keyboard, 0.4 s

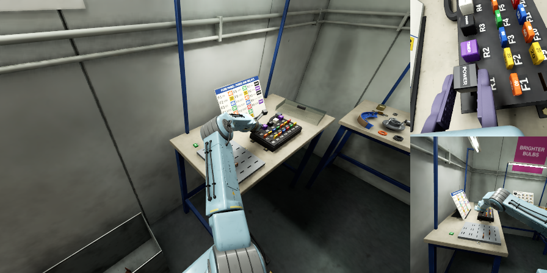R 335 617 873, 68 50 53, 62 -1 -79, 27. Base. Head -38 38. Camera 712, 0 62 78, 100 0 0

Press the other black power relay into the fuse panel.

> d1 f7 q1 x27
